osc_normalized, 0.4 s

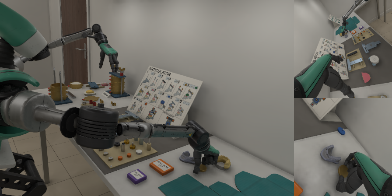R 639 -488 -3, 1 -6 -100, 96 28 -1, 21, tips 17 22 106, 17 71 107, 6 43 67, -9 40 59, -21 40 54. L 597 190 261, -1 0 -100, -25 97 0, 96, tips 15 12 123, 24 -105 125, 6 -105 126, -10 -40 66, -21 -39 59. Base. Camera 2 -949 513, 58 75 -31, 80 -60 6

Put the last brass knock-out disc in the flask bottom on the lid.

[-0.038, 0.087, 0.253, -0.001, 0.002, 0.042, 0.88, 0.000, 0.000, 0.000, 0.000, 0.000, 0.000, 0.000, 0.000, -0.011, -0.006, 0.006, -0.004, -0.002, 0.005, -0.006, 0.000, 0.000, 0.000, 0.000, 0.000, 0.000, -1.00, 0.000, 0.000, 0.000, 0.000, 0.000, 0.000, 0.000, 0.000, 0.000, 0.000, 0.000, 0.000, 0.000, 0.000, 0.000, 0.000, 0.000, 0.000]
